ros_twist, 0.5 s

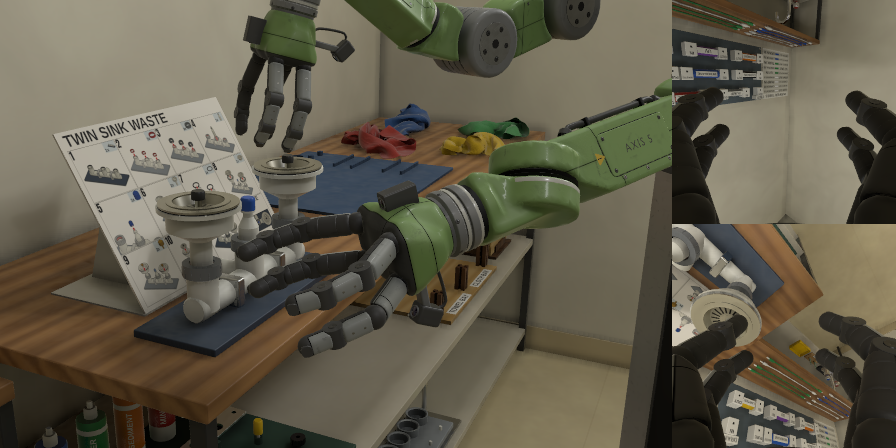R 612 -68 302, 26 2 -97, -10 100 0, 60, tips 18 -38 147, 18 38 147, -18 38 147, -18 -38 147. L 692 317 246, 96 9 -26, -9 100 0, 104, tips 18 60 147, 18 -60 147, -18 -60 147, -18 60 147. Base. Camera 836 884 492, -30 -90 -31, -95 32 0

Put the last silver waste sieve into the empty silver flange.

finished: true
